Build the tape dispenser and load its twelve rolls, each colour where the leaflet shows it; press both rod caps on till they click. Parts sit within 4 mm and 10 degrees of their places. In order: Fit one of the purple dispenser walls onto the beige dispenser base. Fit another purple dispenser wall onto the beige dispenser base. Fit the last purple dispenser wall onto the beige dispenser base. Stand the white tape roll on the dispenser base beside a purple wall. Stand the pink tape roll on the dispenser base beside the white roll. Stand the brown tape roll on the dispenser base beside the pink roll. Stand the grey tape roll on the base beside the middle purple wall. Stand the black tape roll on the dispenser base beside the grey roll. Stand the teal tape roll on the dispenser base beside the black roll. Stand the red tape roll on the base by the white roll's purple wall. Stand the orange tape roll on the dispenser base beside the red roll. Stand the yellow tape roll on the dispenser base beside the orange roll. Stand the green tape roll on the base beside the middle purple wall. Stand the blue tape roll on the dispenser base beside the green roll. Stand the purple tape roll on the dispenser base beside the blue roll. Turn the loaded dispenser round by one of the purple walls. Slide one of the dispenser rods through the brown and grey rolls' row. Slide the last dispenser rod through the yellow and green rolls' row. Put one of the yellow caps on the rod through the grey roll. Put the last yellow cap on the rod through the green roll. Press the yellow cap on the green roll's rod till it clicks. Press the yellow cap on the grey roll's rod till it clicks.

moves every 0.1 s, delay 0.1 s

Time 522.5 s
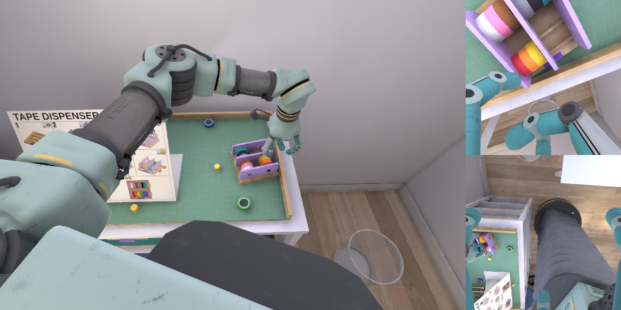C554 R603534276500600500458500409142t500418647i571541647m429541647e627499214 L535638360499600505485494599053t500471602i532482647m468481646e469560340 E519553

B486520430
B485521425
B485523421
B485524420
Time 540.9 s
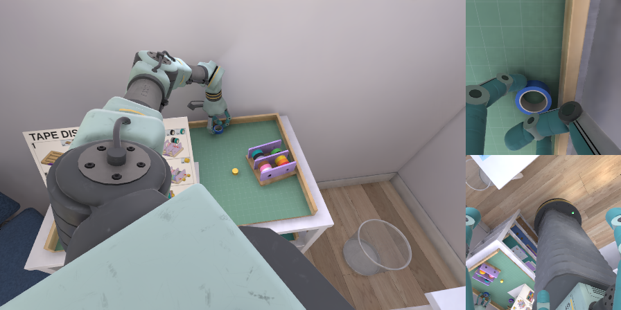C552 R612534214500600500416500446142t500418647i571541647m429541647e600499148 L482663418500600500438500579043t500471602i527487647m473487647e454570363 E551551

Li487502496m513502497
Li486501496m514500496
hold
hold
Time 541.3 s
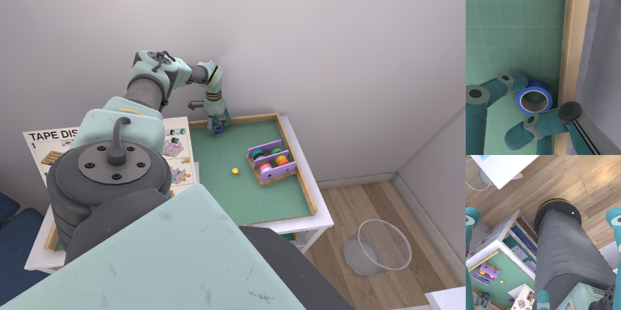C552 R612534214500600500416500446142t500418647i571541647m429541647e600499148 L482663418500600500438500579042t500471602i526486647m474487647e453570363 E551551

L501486498i498499500m502499499
L504473495500501500500i499500500m501499500
L515467485500502500500
L527470473500504500500m502500499
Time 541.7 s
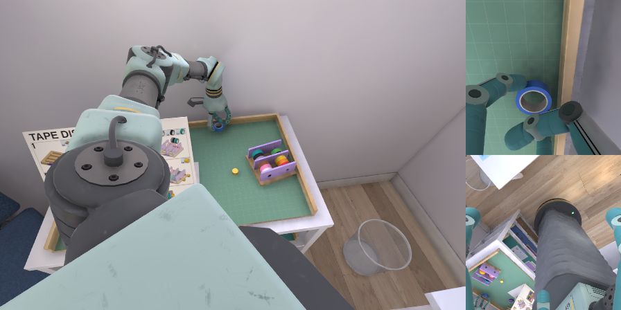C552 R612534214500600500416500446142t500418647i571541647m429541647e600499148 L484656417500600500439500579044t500471602i527486647m472486648e450565363 E551551

L536474464500505500500m503501499
L540475462500506500500
L541477461500506500500
L541477461500506500500
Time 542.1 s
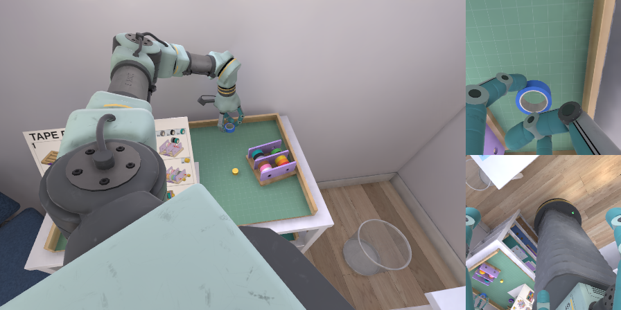C552 R612534214500600500416500446142t500418647i571541647m429541647e600499148 L499647404500600500445500584044t500471602i527486647m473486647e447560363 E551551

L541478461499506500500
L541479461499506500500
L542485460499506500500e523493505
L542491459500506500500
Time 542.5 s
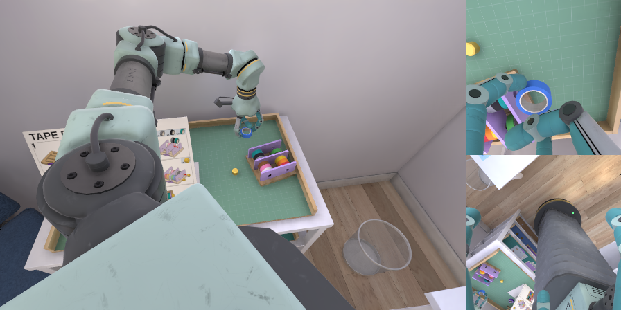C552 R612534214500600500416500446142t500418647i571541647m429541647e600499148 L514640389500600500451500587044t500471602i527486647m473486647e452558365 E551551

L543497459500506500500
L543501459500505500500
L543503459499505500500
L543504459499506500500
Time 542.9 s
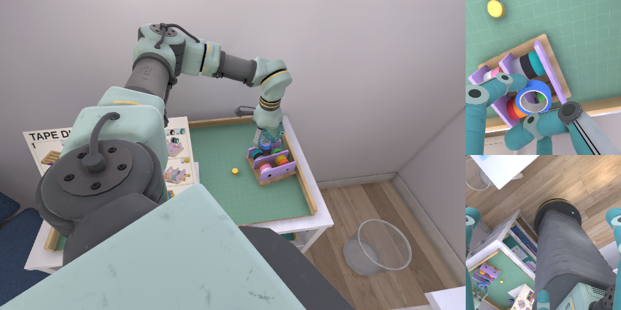C552 R612534214500600500416500446142t500418647i571541647m429541647e599499148 L532641372500600500459500591044t500471602i527486647m473486647e464558366 E551551

L541503460500506500500
L538504463500505499500
L529507471500504499500
L518511481
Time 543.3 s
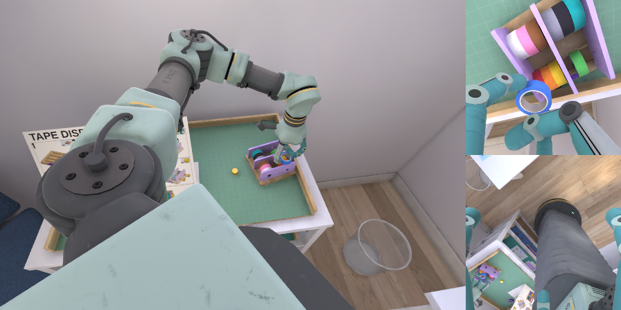C552 R612534214500600500416500446142t500418647i571541647m429541647e599499148 L544643361500600500464500593044t500471602i527486647m473486647e477561366 E551551

L508509491
hold
hold
hold
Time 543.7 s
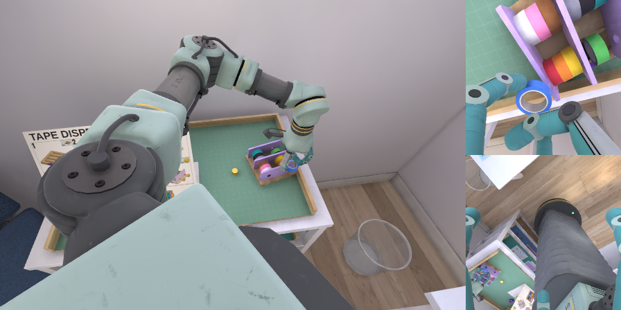C552 R612534214500600500416500446142t500418647i571541647m429541647e599499148 L547645358500600500465500594044t500471602i527486647m473486647e480563365 E551551

hold
hold
hold
L499499500
hold
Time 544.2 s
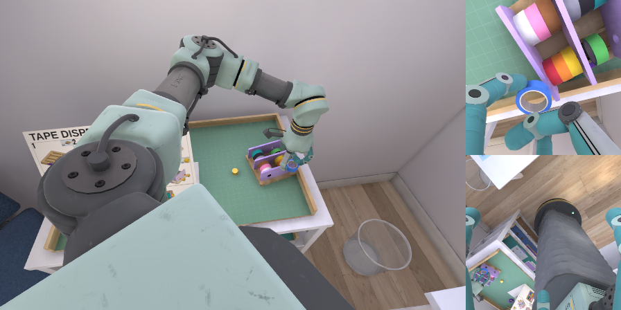C552 R612534214500600500416500446142t500418647i571541647m429541647e599499148 L547645359500600500465500594044t500471602i527486647m473486647e480563365 E551551

hold
L499499500
hold
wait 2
L499505500499501500500
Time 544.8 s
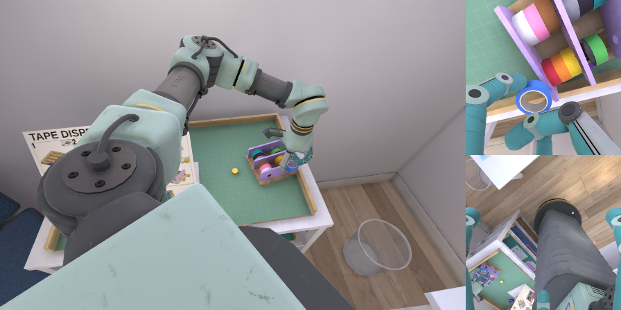C552 R612534214500600500416500446142t500418647i571541647m429541647e599499148 L547645359500600500465500594044t500471602i527486647m473486647e480563365 E551551

L498511500497501499500
L498516500495500498500
L498516500493500497500
L498516502493500498500
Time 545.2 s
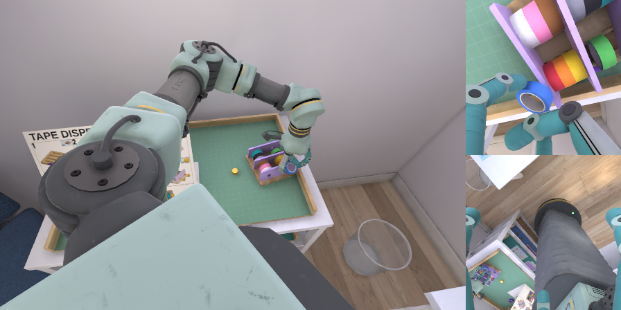C552 R612534214500600500416500446142t500418647i571541647m429541647e599499148 L547651359502600494466506594044t500471602i527486647m473486647e479567365 E551551

L497514503494500498500
L497510505496500498500
L497506506497500498500
hold
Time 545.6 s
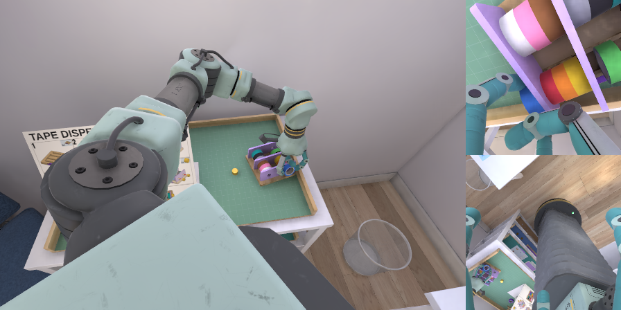C552 R612534214500600500416500446142t500418647i571541647m429541647e599499148 L546655361504599488466513593044t500471602i527486647m473486647e478570364 E551551

L499500500500500500500
L501497495502500501500
L503493491504500501500
L503481491505500502500
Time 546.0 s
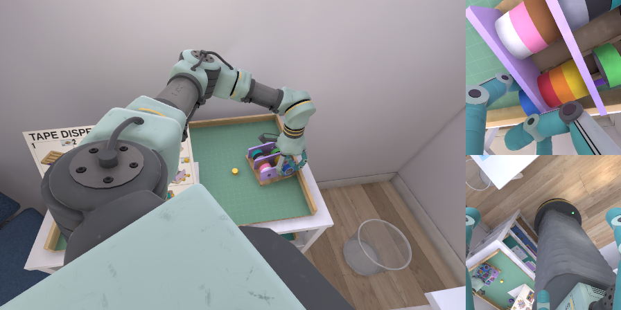C552 R612534214500600500416500446142t500418647i571541647m429541647e599499148 L547655360504599489466511593044t500471602i527486647m473486647e479570364 E551551

L500469495506500502500
L496463506506500502500e500476504
L492467517505500502500e497475504
L487478531504500502500
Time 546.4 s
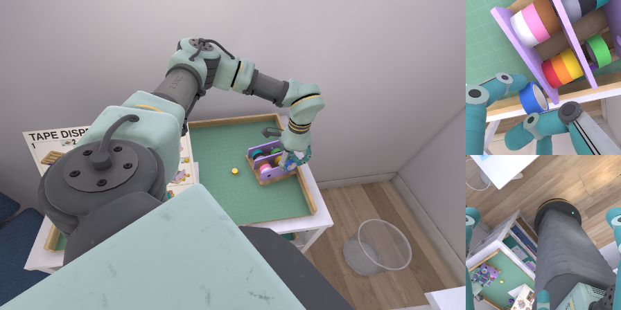C552 R612535214500600500416500446142t500418647i571541647m429541647e599499148 L546644361501600497466504594044t500471602i527486647m473486647e478562366 E551551

L483490542
L481497549502500501500
L482500548
L485507536
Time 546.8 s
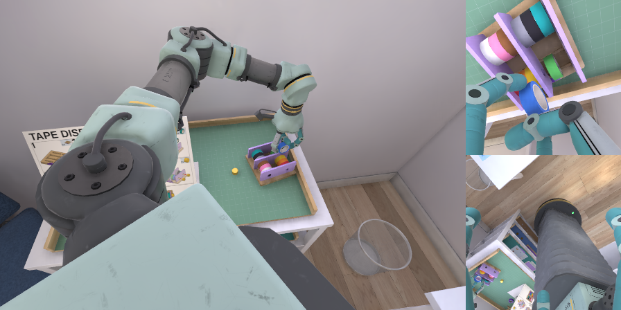C552 R612534214500600500416500446142t500418647i571541647m429541647e599499148 L540641378500600499466501594044t500471602i527486647m473486647e474559366 E551551

L490513522501500500500
L495512509
L499505503
hold
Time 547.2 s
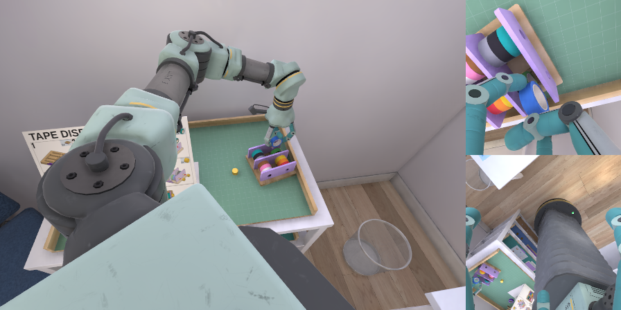C552 R612534214500600500416500446142t500418647i571541647m429541647e599499148 L537645384500600500466500594044t500471602i527486647m473486647e474561366 E551551

hold
hold
L498500500507500502500
L498501501512499504500
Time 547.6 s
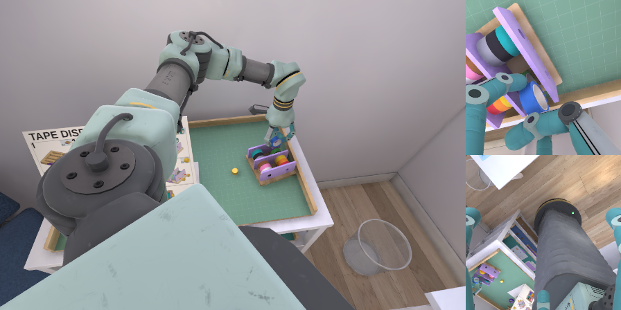C552 R612534214500600500416500446142t500418647i571541647m429541647e599499148 L537645385499600502466498594044t500471602i527486647m473486647e474561366 E551551

L499503500511500504500
L499506500505500502500
L499512500499500499500
L498517501495500498500
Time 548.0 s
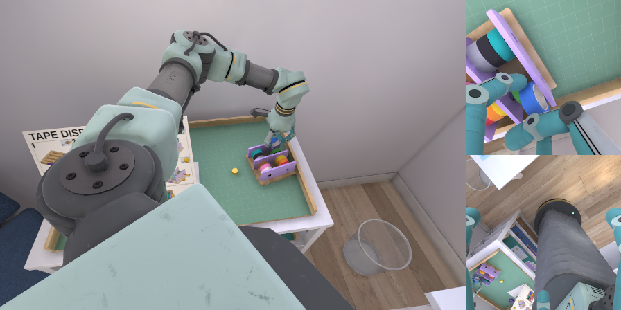C552 R612534214500600500416500446142t500418647i571541647m429541647e599499148 L537648385496599511466488593044t500471602i527486647m473486647e475562366 E551551

L498519501494500497500
L499517500494500498500
L500514497
L501508494
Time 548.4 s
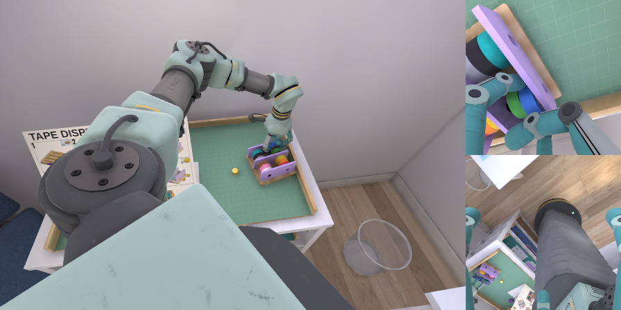C552 R612534214500600500416500446142t500418647i571541647m429541647e599499148 L537655385498600503465496594044t500471602i528486647m473486647e476566365 E551551

L502504492
L503501490
L503500491
L501500492
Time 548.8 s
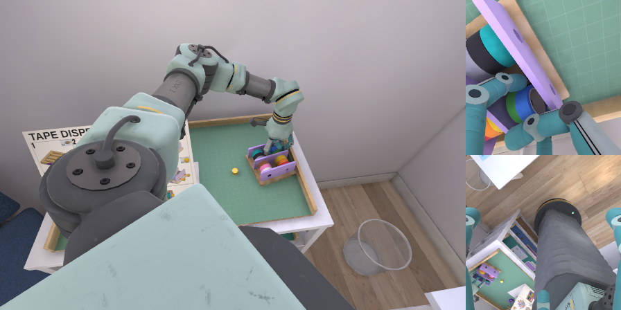C552 R612534214500600500416500446142t500418647i571541647m429541647e599499148 L538657382498600504466496594043t500471602i527486647m473487647e477567365 E551551

L500500495
Lm501500500
hold
Li499500500
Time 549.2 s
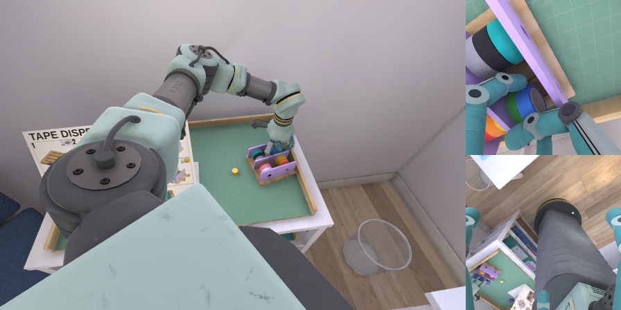C552 R612534214500600500416500446142t500418647i571541647m429541647e599499148 L538657381498600504465496594043t500471602i527486647m473487647e477568365 E551551

hold
hold
L499501499
L499504499
hold
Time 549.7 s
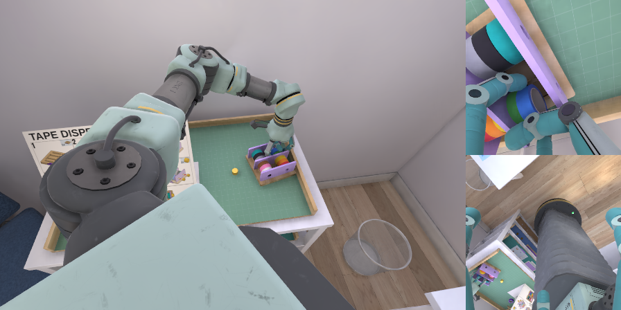C552 R612534214500600500416500446142t500418647i571541647m429541647e599499148 L538658381498600504465496594043t500471602i527486647m473487647e477568365 E551551

hold
hold
Li503498500m497498500
hold
hold
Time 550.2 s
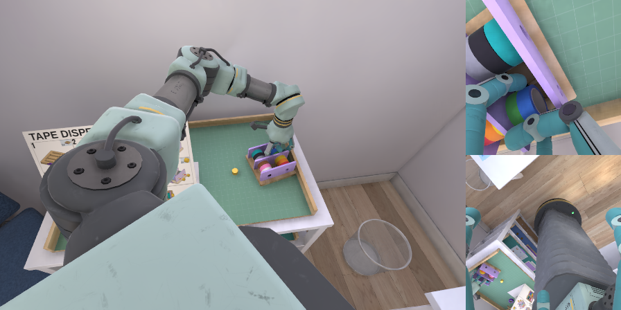C552 R612534214500600500416500446142t500418647i571541647m429541647e599499148 L538658381498600504465496594046t500471602i528485647m471485647e477568364 E551551

Li503498500m497498500
Li504499500m496498500
Li504499500
Li505499500
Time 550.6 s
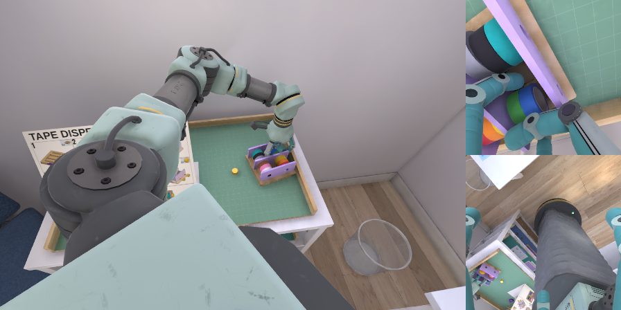C552 R612534214500600500416500446142t500418647i571541647m429541647e599499148 L538658381498600503465496594051t500471602i532484647m468483647e477568364 E551551

hold
Li502499501
Li500499501
Li497500501
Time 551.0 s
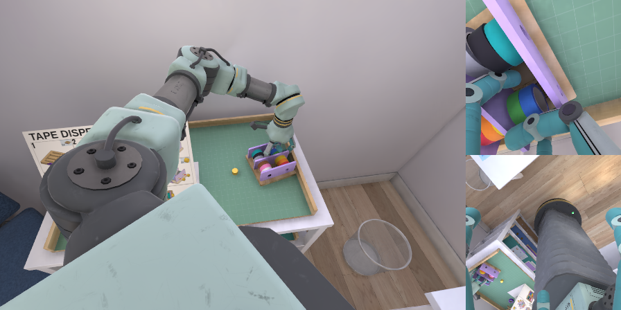C552 R612534214500600500416500446142t500418647i571541647m429541647e599499148 L538658381498600503465496594054t500471602i535483648m467483647e477568364 E551551

Li495500500
Li498501499
hold
hold
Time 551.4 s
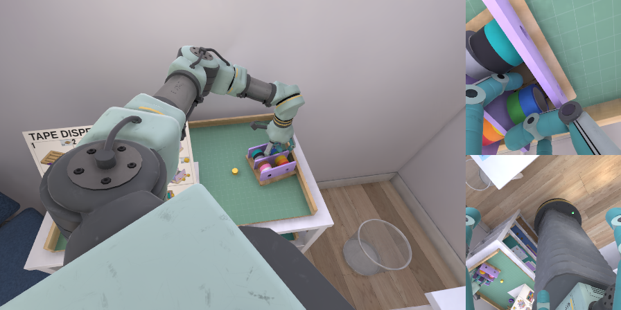C552 R612534214500600500416500446142t500418647i571541647m429541647e599499148 L538658381498600503465496594051t500471602i531483647m467483647e477568364 E551551

hold
hold
L499486500
L498473500
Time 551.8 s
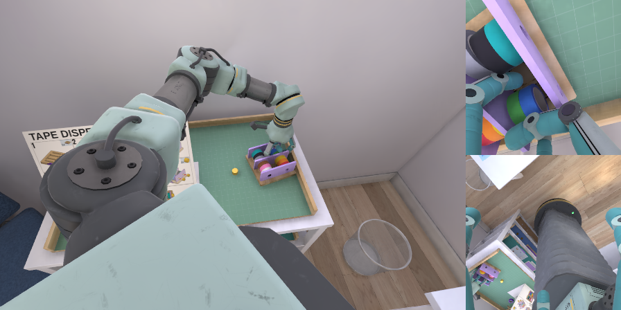C552 R612534214500600500416500446142t500418647i571541647m429541647e599499148 L538658381498600503465496594051t500471602i531484647m467483647e477568365 E551551

L490464500499503500500i501499500
L478466500498506500500m500499500
L461474501497511501500i501498500
L448483502496515501500
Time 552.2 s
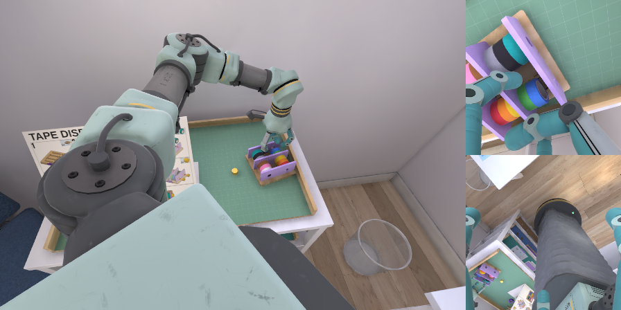C552 R612534214500600500416500446142t500418647i571541647m429541647e599499148 L531646382498600502472498596053t500471602i532483647m467482647e468561366 E551551

L441490502496517502500
L439491502496517502500m500499499
L440491502496518502500
L440491502495518502500
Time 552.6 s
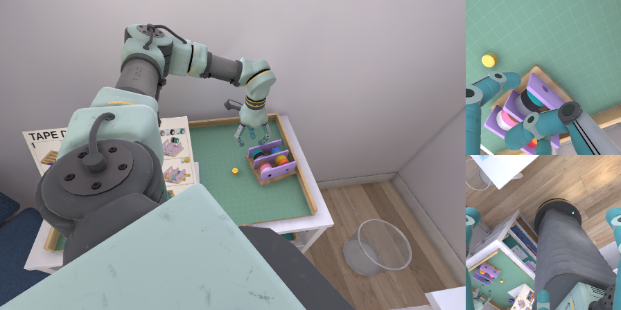C552 R612534214500600500416500446142t500418647i571541647m429541647e600499148 L509642382496600497494502600053t500471602i533482647m467482647e449557364 E551551

L441494502495518502500
L441497501495518501500
L441503501495518501500
L441509502495518500500
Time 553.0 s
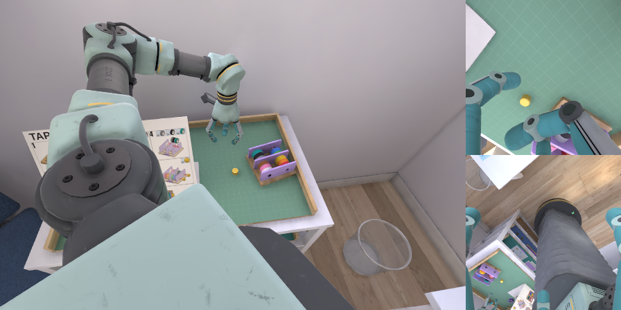C552 R612534214500600500416500446142t500418647i571541647m429541647e600499148 L487641383494599492517509598053t500471602i533482647m467481646e433555359 E551551

L441514502495518500500
L442515502495517500500
L442515502495517500500
L442515502495517500500
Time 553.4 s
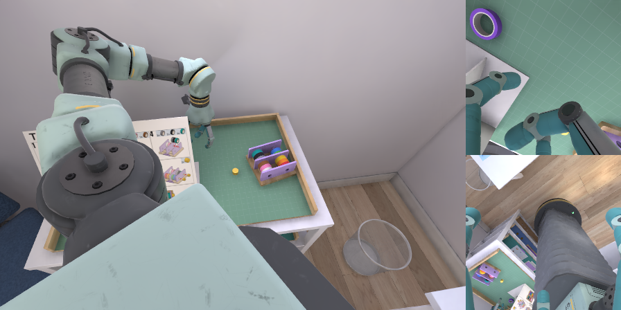C552 R612534214500600500416500446142t500418647i571541647m429541647e600499148 L466647384491599487539515591053t500471602i533482647m467481646e422555354 E551551

L444515501496518500500
L448515501496517500500
L462517500497512500500
L476518500498507500500
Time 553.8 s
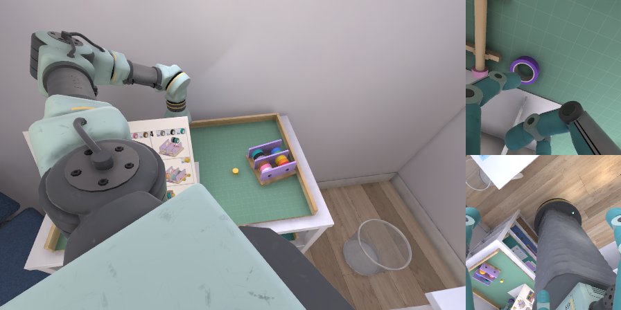C552 R612534214500600500416500446142t500418647i571541647m429541647e600499148 L446654385489598484556520580053t500471602i533482647m467481646e417555350 E551551

L491513500
hold
hold
hold
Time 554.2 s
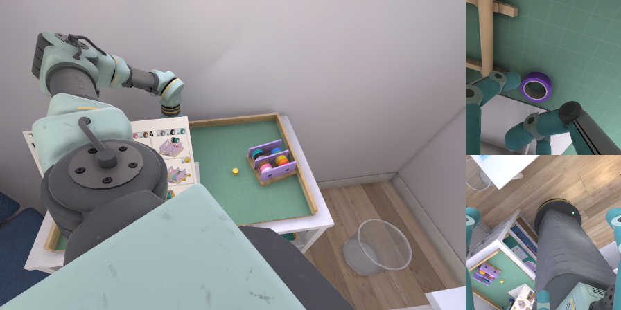C552 R612534214500600500416500446142t500418647i571541647m429541647e600499148 L444658385488598483558521578053t500471602i533482647m467481646e418556351 E551551

L499498498
hold
hold
L500498498
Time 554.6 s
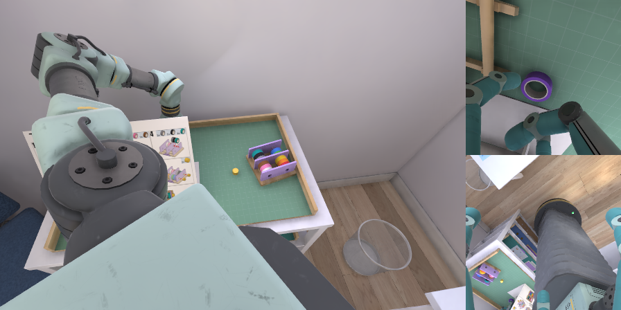C552 R612534214500600500416500446142t500418647i571541647m429541647e600499148 L444657385488598483558520579053t500471602i533482647m467481646e418556351 E551551

L501498498
hold
hold
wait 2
L500505499500501501500
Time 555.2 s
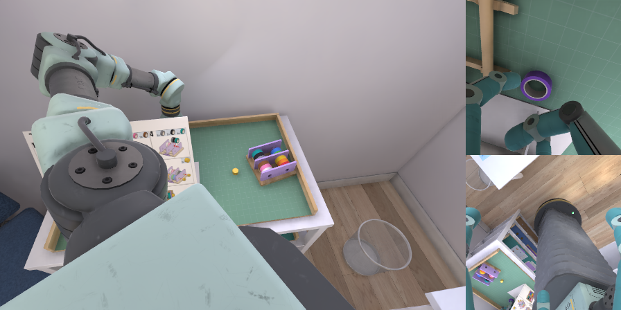C552 R612534214500600500416500446142t500418647i571541647m429541647e600499148 L444657385488598483558520579053t500471602i533482647m467481646e418556351 E551551

L500512499
L500516499
L500514499
L499508499
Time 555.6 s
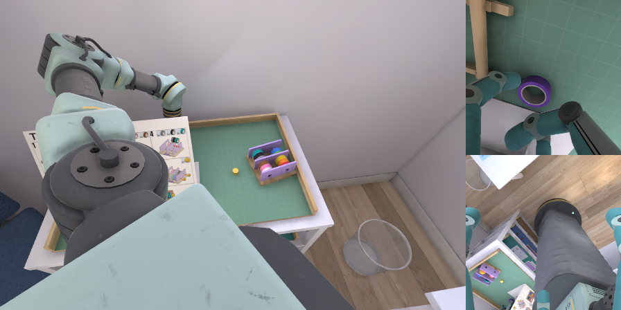C552 R612534214500600500416500446142t500418647i571541647m429541647e600499148 L444662385487598483559521578053t500471602i533482647m467481646e421558353 E551551

hold
L499499498
hold
hold
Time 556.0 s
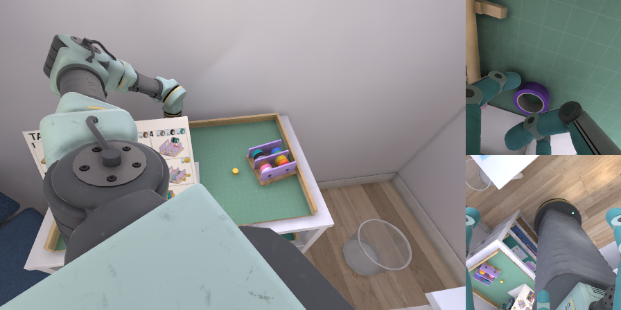C552 R612534214500600500416500446142t500418647i571541647m429541647e600499148 L444664385487598483559521578053t500471602i533482647m467481646e422558353 E551551

Li492504499m508505500
hold
hold
Li496502500m505502500
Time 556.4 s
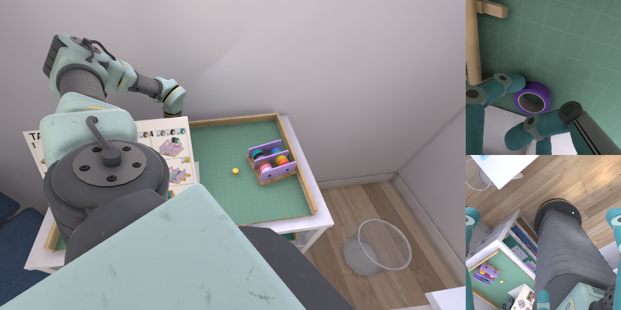C552 R612534214500600500416500446142t500418647i571541647m429541647e600499148 L444664385487598483559521578045t500471602i527485647m472485647e421558353 E551551

Li494503500m507502500
Li491503499m509502499
L500499499i489503498m511502498
Li487502497m513502497
Li486502496m514502495
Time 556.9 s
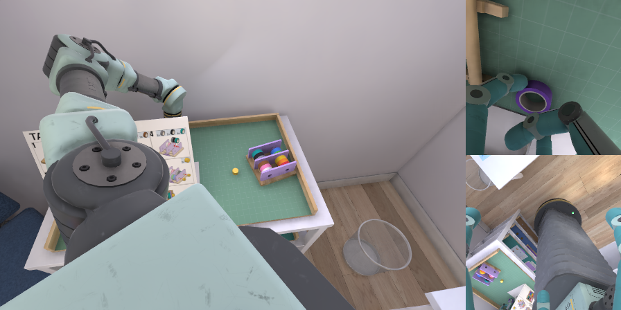C552 R612534214500600500416500446142t500418647i571541647m429541647e600499149 L444664385487598483559521578043t500471602i526487648m474486648e422558353 E551551

Li485501495m515501494
hold
hold
hold
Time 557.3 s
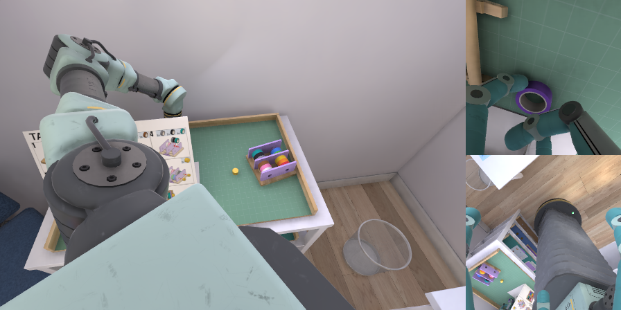C552 R612534214500600500416500446142t500418647i571541647m429541647e600499148 L444664385487598483559521578042t500471602i526487647m474485647e422558353 E551551

L502485498i499499500m502500500
L507472497501498500500m501500500
L523467493502493500500
L540471488503489500500i497501499
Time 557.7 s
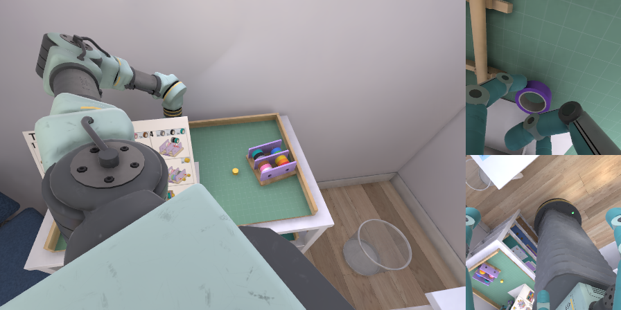C552 R612534214500600500416500446142t500418647i571541647m429541647e600499148 L447657384488598484556520580044t500471602i527486647m473485647e418556351 E551551

L554476485504485500500
L558478484504484500500
L558480484504484500500e519497513
L558480484504484500500
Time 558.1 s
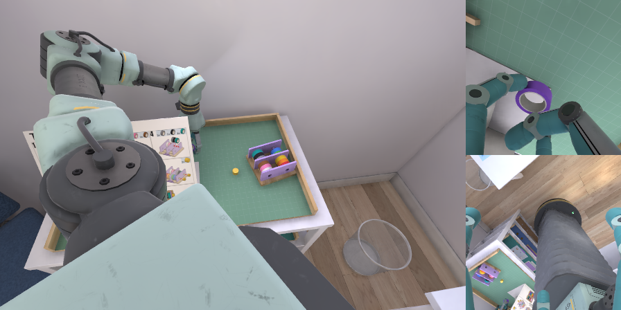C552 R612534214500600500416500446142t500418647i571541647m429541647e600499149 L468649379490599487540516590044t500471602i527487647m472485647e422555353 E551551

L557479484504483500500
L557480483504483500500
L557482483504483499500e533500516
L559486483504484499500e540498517
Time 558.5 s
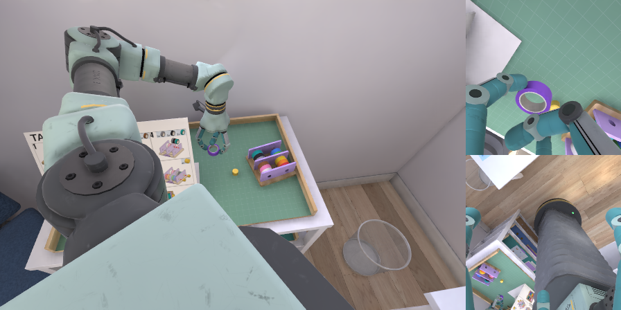C552 R612535214500600500416500446142t500418647i571541647m429541647e600500148 L489642373493599491519511598044t500471602i527487647m472485647e432555359 E551551

L559492483504484499500
L560497484503483499500
L560501483503483498500
L560502483503483498500
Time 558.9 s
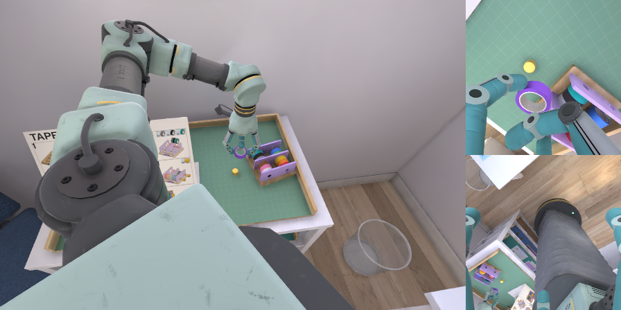C552 R612535214500600500416500446142t500418647i571541647m429541647e600499148 L512641368496600494498506600044t500471602i527487647m472485647e449556364 E551551

L560502483503483498500
L559502483503483498500
L558502483503484498500
L554503484503485498500
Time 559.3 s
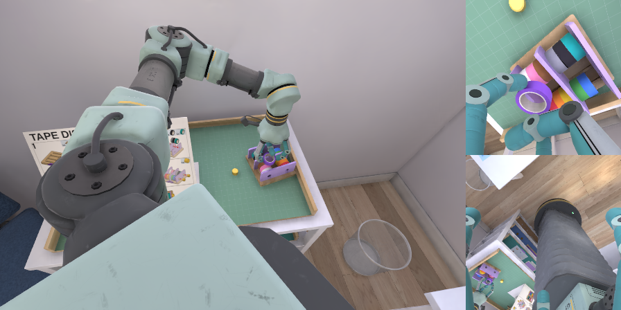C552 R612535214500600500416500446142t500418647i571541647m429541647e600499148 L534642362499600497477502597044t500471602i527487647m472485647e468560366 E551551

L542507488503488499500
L527511492502492499500
L512509496
hold
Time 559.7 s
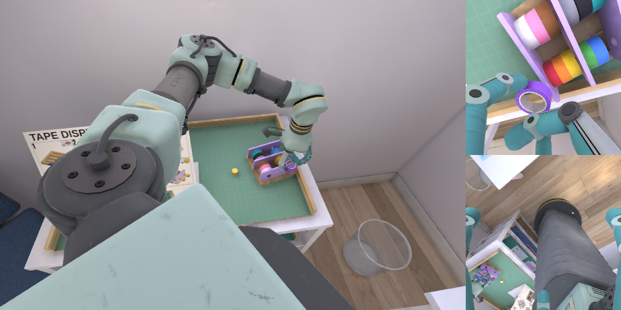C552 R612535214500600500416500446142t500418647i571541647m429541647e599499148 L546646358499600500466500594044t500471602i527487647m472485647e480563365 E551551

hold
hold
hold
hold
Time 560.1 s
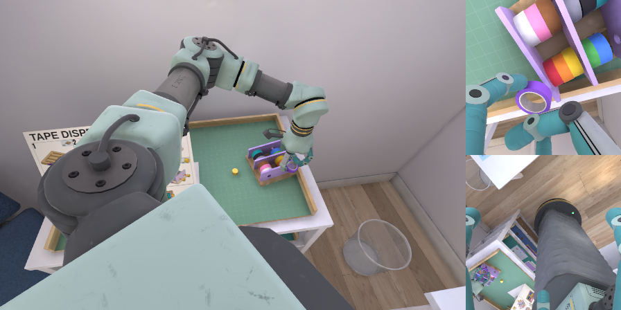C552 R612535214500600500416500446142t500418647i571541647m429541647e599499148 L547646358500600500466500594044t500471602i527487647m472485647e480564365 E551551

hold
L499499500
L499499501
hold
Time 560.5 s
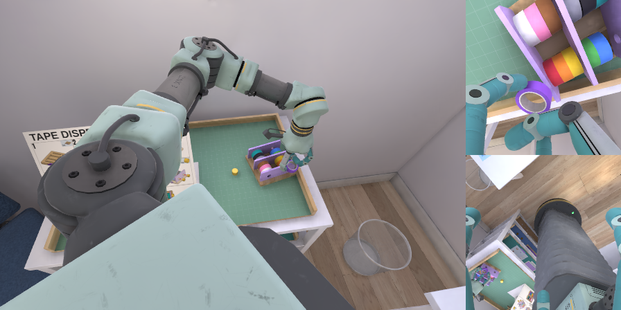C552 R612535214500600500416500446142t500418647i571541647m429541647e599499148 L547646359500600500466500594044t500471602i527487647m472485647e480564365 E551551

hold
hold
L499503500499499500500
L499509500497499499500e503505499
